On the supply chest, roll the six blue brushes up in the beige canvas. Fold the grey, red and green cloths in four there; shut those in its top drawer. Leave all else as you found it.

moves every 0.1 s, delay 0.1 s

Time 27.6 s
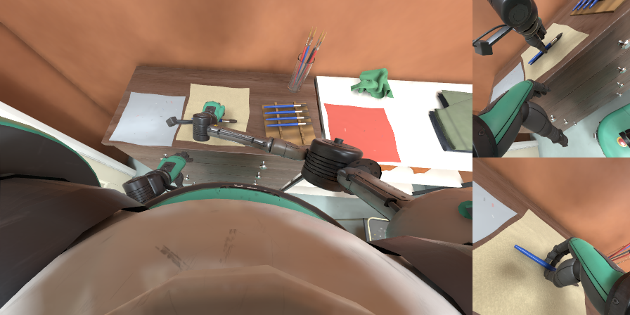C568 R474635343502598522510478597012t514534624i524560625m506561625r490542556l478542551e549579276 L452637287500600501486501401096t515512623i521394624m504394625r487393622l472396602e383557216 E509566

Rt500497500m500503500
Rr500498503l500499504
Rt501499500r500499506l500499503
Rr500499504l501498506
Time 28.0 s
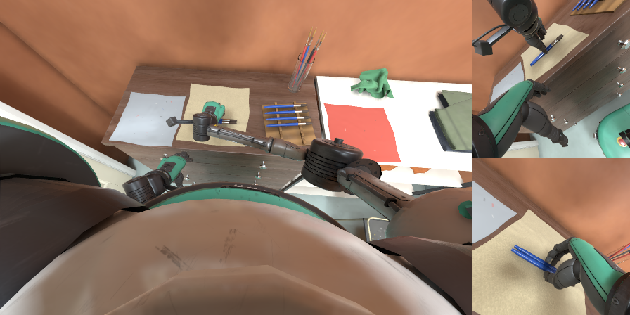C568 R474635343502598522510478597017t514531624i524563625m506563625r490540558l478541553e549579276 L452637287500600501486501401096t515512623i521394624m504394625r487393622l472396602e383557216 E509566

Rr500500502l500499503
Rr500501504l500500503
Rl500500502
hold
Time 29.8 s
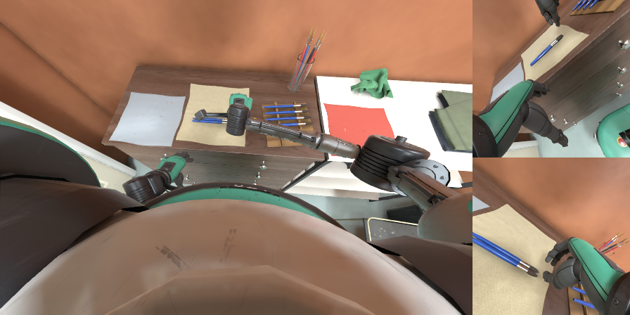C568 R500623342501597522506478597018t515530624i524563625m506563625r490540566l479540559e578575274 L452637287500600501486501401096t515512623i521394624m504394625r487393622l472396602e383557216 E509566

R543500496500496500500e540488484
R543500495499496500500e538485483
R543499495499497500500e536484481
R542499496500497500500e533484480
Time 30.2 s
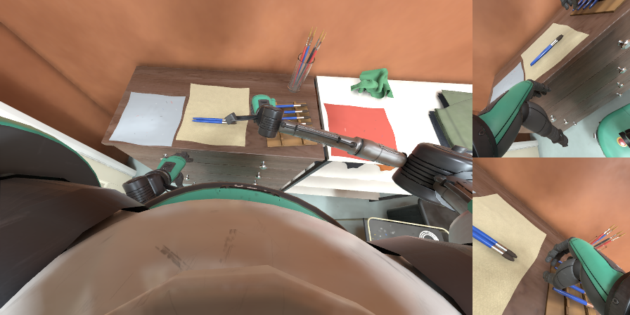C568 R519623340500598522500478598018t515530624i524563625m506563625r490540566l479540559e595570267 L452637287500600501486501401096t515512623i521394624m504394625r487393622l472396602e383557216 E509566

R541500497500496500500e530483479
R540501497e526483479
R538503497500498500500
R534509497
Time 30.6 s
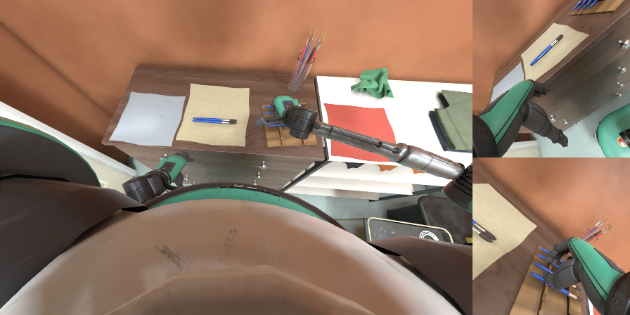C568 R537623338499598522496478597018t515530624i524563625m506563625r490540566l479540559e609563258 L452637287500600501486501401096t515512623i521394624m504394625r487393622l472396602e383557217 E509566

R529513498
R523514500
R517512500
R510508499
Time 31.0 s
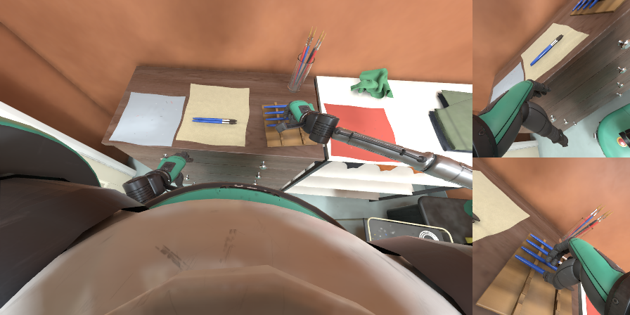C568 R549628338498597522495478597018t515530624i524563625m506563625r490540566l479540559e614559251 L452637287500600501486501401096t515512623i521394624m504394625r487393622l472396602e383557217 E509566

hold
hold
hold
hold
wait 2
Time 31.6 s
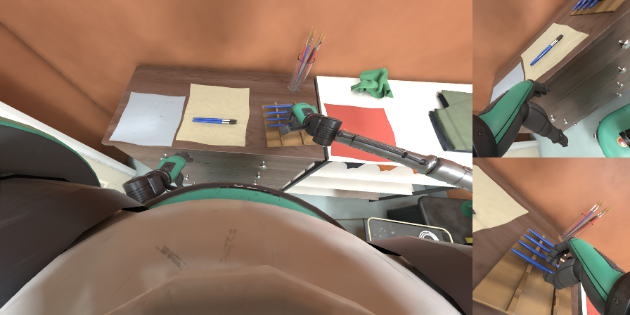C568 R552630337499597522495478597018t515530624i524563625m506563625r490540566l479540559e615559250 L452637287500600501486501401096t515512623i521394624m504394625r487393622l472396602e383557216 E509566

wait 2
R500502501
R500504501
R500505501
R500505500
R500506500499499500500
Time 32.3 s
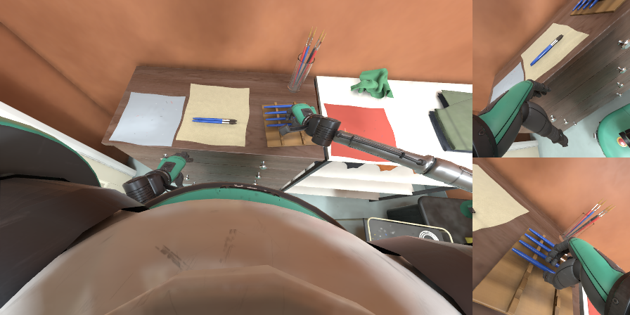C568 R552632338499597522495478597018t515530624i524563625m506563625r490540566l479540559e614560250 L452637287500600501486501401096t515512623i521394624m504394625r487393622l472396602e383557216 E509566

R500506500
R500504501
R500504501
hold
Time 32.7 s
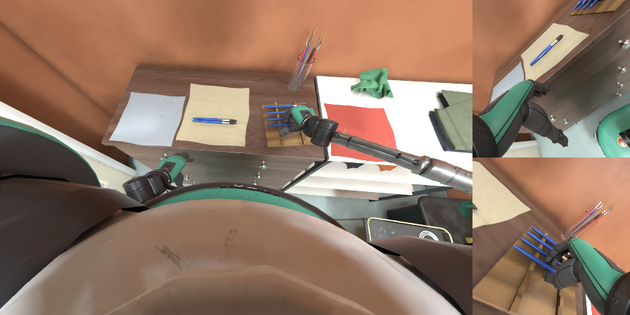C568 R552634338498598521494479597018t515530624i524563625m506563625r490540566l479540559e614561250 L452637287500600501486501401096t515512623i521394624m504394625r487393622l472396602e383557216 E509566

hold
hold
hold
Rt500505500i500495500m500495500
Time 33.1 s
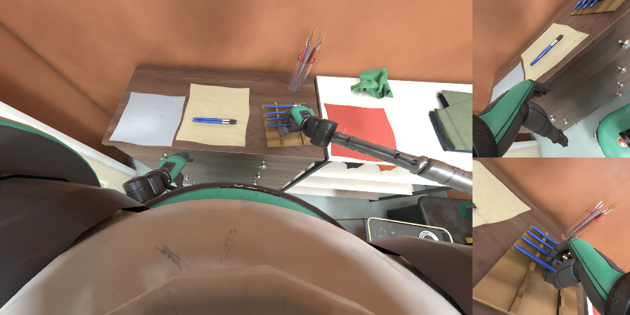C568 R552635338498598521494479597018t515530624i524563625m506563625r490540566l479540559e614561250 L452637287500600501486501401096t515512623i521394624m504394625r487393622l472396602e383557217 E509566

hold
Rt500505500i500494500m500495500
Rt500505500i500494500m500495500
Rt500502499i499498499m500499499
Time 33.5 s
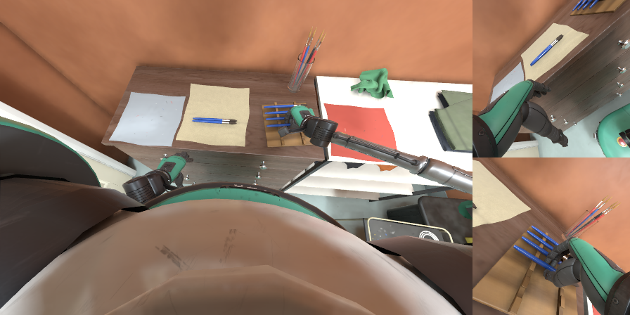C568 R552635338498598521494479597009t515534625i524558626m506559626r490540566l479540559e614561250 L452637287500600501486501401096t515512623i521394624m504394625r487393622l472396602e383557216 E509566

Rt501508497i499497498m500497498r500500499l500500499
Rt501514495i498495497m500495497r500500497l500500497
Rt502515495i499494498m500494497
Ri499493498r500500497l501500497
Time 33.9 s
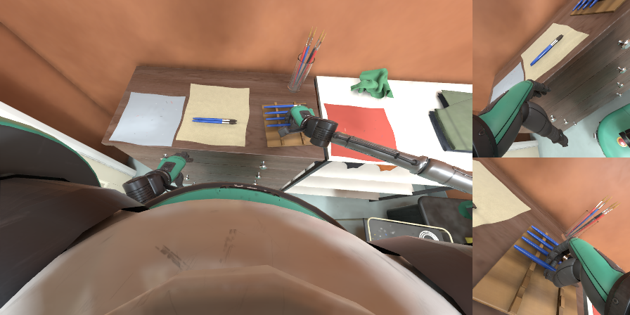C568 R552635338498598521494479597007t515536624i524558625m506558625r490540564l479540557e614561250 L452637287500600501486501401096t515512623i521394624m504394625r487393622l472396602e383557216 E509566

Rr500500497
Rr500500497l501501498
Rr500500497l500500498
hold
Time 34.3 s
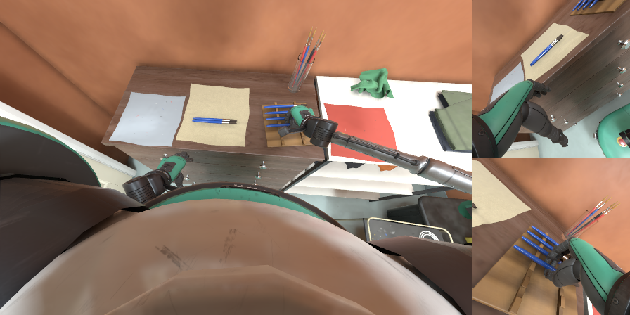C568 R552635338498598521494479597007t515536624i524558625m506558625r490540560l479540555e614561250 L452637287500600501486501401096t515512623i521394624m504394625r487393622l472396602e383557216 E509566

Rr500501497l500500498
hold
R500495500
R500486500r499501499l500501499
R495479500
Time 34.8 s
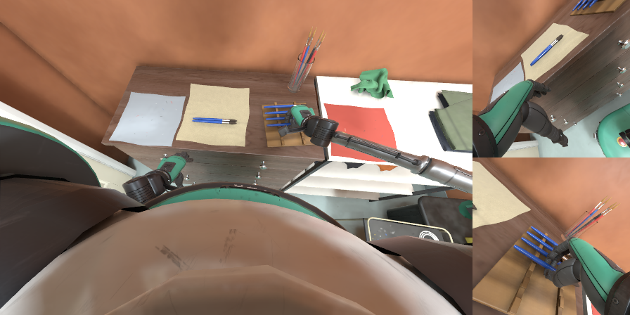C568 R552633338498598521494479597007t515536624i524558625m506558625r490541557l479540552e614561250 L452637287500600501486501401096t515512623i521394624m504394625r487393622l472396602e383557216 E509566

R485478500500500499500e499495508
R473482502r500501499l500501499e492501516
R461488503e483510521
R453493502500501500500e476517524
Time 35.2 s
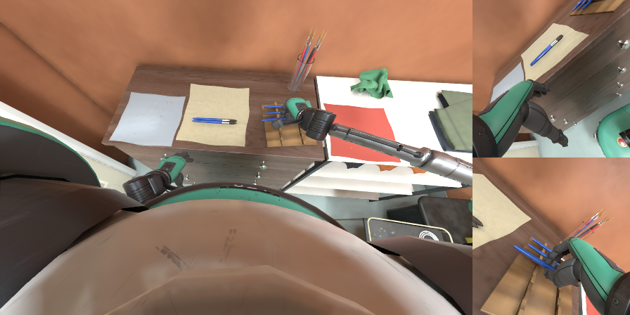C568 R543625339499598522494478597007t515536624i524558625m506558625r490542556l478542551e613559254 L452637287500600501486501401096t515512623i521394624m504394625r487393622l472396602e383557217 E509566

R454497501500503500500e472519524
R456500500500504500500e470519522
R456500499501504500500e467518520
R455501497501504500500e464517518
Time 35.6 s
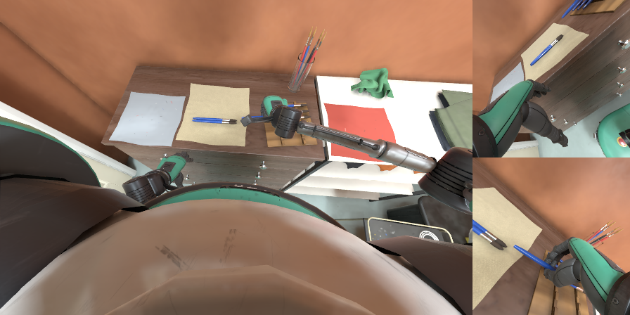C568 R524623339500598522498478598007t515536624i524558625m506558625r490542556l478542551e601567263 L452637287500600501486501401096t515512623i521394624m504394625r487393622l472396602e383557216 E509566

R455502497500504500500e462516517
R455501498500504500500e460515516
R456502498500504500500e459513514
R457502499500504500500e458510512
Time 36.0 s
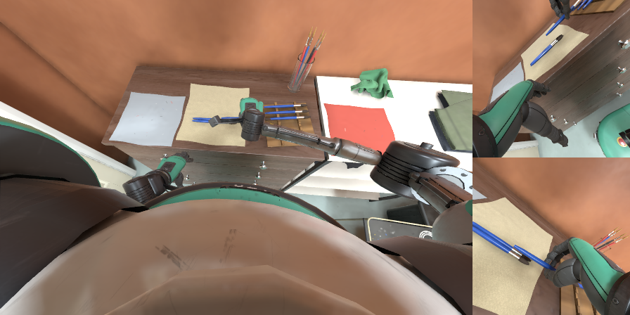C568 R502624338501598522505478597007t515536624i524558625m506558625r490542556l478542551e580575272 L452637287500600501486501401096t515512623i521394624m504394625r487393622l472396602e383557216 E509566

R457502501500504500500e457507510
R457504502501503500500e456505509
R457507504
R462511506500501500500
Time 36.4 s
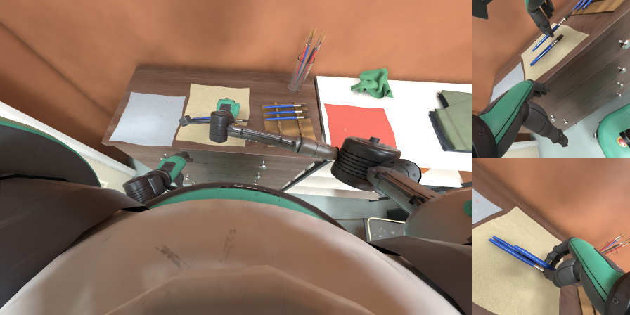C568 R483627338503598522509478597007t515536624i524558625m506558625r490542556l478542551e561578276 L452637287500600501486501401096t515512623i521394624m504394625r487393622l472396602e383557217 E509566

R470515505
R480518503
R492517501
R499513500
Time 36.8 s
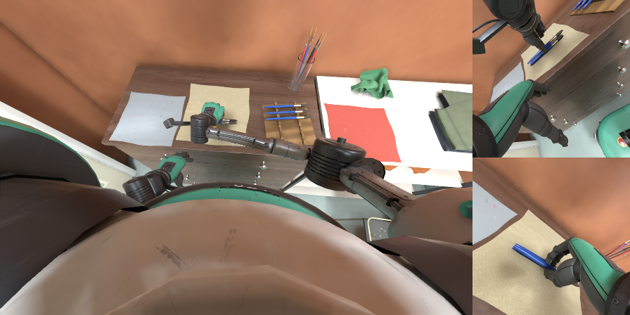C568 R474633340503598522510478597007t515536624i524558625m506558625r490542556l478542551e551578276 L452637287500600501486501401096t515512623i521394624m504394625r487393622l472396602e383557216 E509566

R501507500
hold
hold
hold
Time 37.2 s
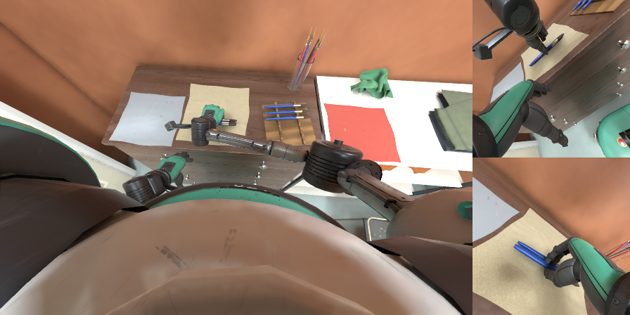C568 R473635340503598522510478597007t515536624i524557625m506558625r490542556l478542551e549579275 L452637287500600501486501401096t515512623i521394624m504394625r487393622l472396602e383557217 E509566

R500500500
hold
hold
hold
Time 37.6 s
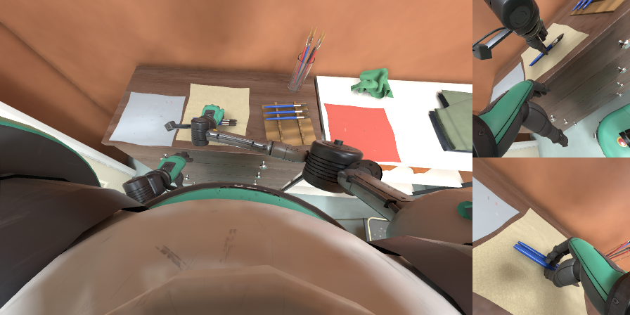C568 R473635340503598522510478597007t515536624i524557625m506558625r490542556l478542551e549579275 L452637287500600501486501401096t515512623i521394624m504394625r487393622l472396602e383557217 E509566

Rt501512496m499495498r500501500
Rt501505498i499497499m500498499
Rt500499500i500501500m501500500r500499500
Rt500499500m500501500r500499500
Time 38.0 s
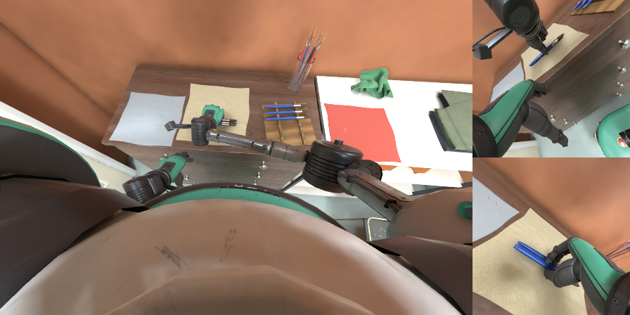C568 R473635340503598522510478597008t515535624i524558625m506558625r490543556l478542551e549579275 L452637287500600501486501401096t515512623i521394624m504394625r487393622l472396602e383557217 E509566

Rt500499500i500502500m500502500
Rt500499500i500503500m500503500
Rt500497500i500504500m500503500
Rt500498500
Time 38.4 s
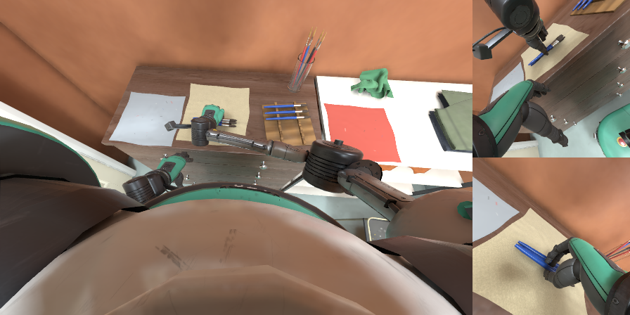C568 R474635340503598522510478597013t515533624i524560625m507561625r490542556l478542551e550579275 L452637287500600501486501401096t515512623i521394624m504394625r487393622l472396602e383557217 E509566

Ri500502500
hold
hold
Ri500499500
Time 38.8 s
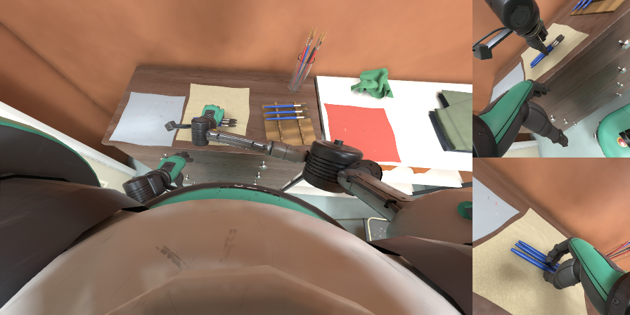C568 R474635340503598522510478597016t515531624i524563625m506562625r490542556l478542551e550579275 L452637287500600501486501401096t515512623i521394624m504394625r487393622l472396602e383557216 E509566

Ri500501500r500500503l500499503
Rt500499500i500501500m500501500r500499504
hold
Rl501498503
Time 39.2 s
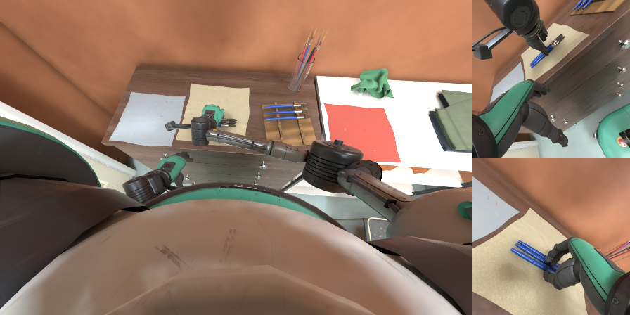C568 R474635340503598522510478597017t515531624i524564625m506563625r490541559l478541553e550579275 L452637287500600501486501401096t515512623i521394624m504394625r487393622l472396602e383557216 E509566

Rr500500502l501498503
Ri500499500l500500502
Rr500500502l500500502
Rr500500502l501499502
Rr500500502l501499503
R501500500r500500502
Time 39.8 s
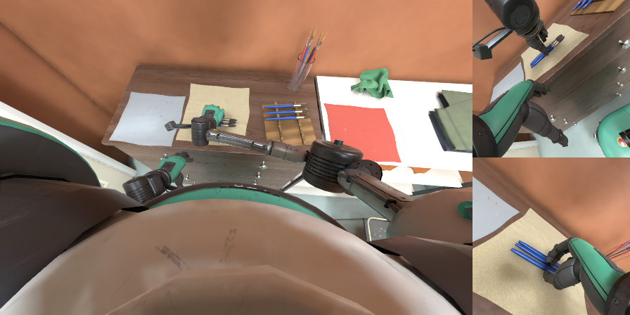C568 R474635340503598522510478597017t515531624i524563625m507563625r490541563l479539558e549579275 L452637287500600501486501401096t515512623i521394624m504394625r487393622l472396602e383557216 E509566

Rr500500502
hold
Rr500499501
R500497500
R500489500
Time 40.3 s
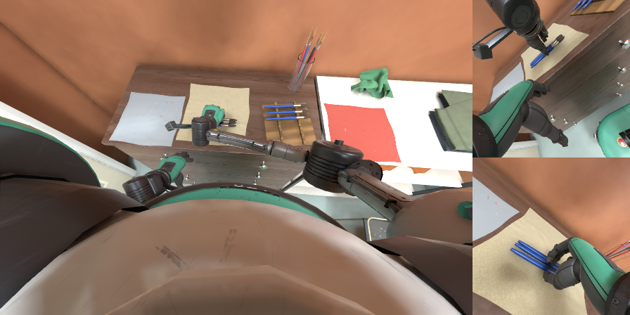C568 R474635340503598522510478597017t515531624i524563625m507563625r490541565l479539559e550579275 L452637287500600501486501401096t515512623i521394624m504394625r487393622l472396602e383557217 E509566

R504481500
R514478499
R525480499
R535486499500499500500e537497500
